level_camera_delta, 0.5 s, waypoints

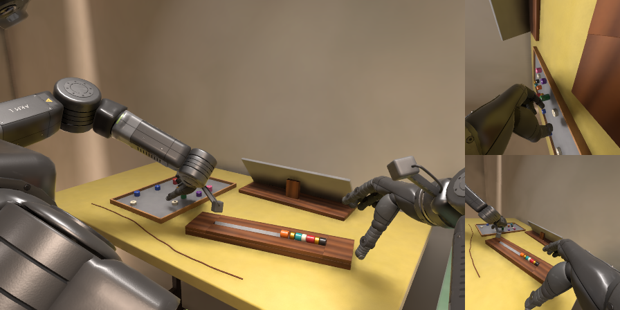R 211 272 534, -46 81 36, 12 -35 93, 96, tips 15 -12 123, 21 106 124, 4 106 125, -13 107 122, -28 104 102. L -161 368 908, -71 60 37, -46 0 -89, 21, tips 15 -21 125, 15 -72 125, 7 -43 74, -10 -40 66, -21 -39 59. Base. Camera 407, 0 27 96, 100 0 0

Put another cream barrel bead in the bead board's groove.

R500500501 L501518499500500500490t500493500i500505500m500500500r500500500l499500500 B500500500
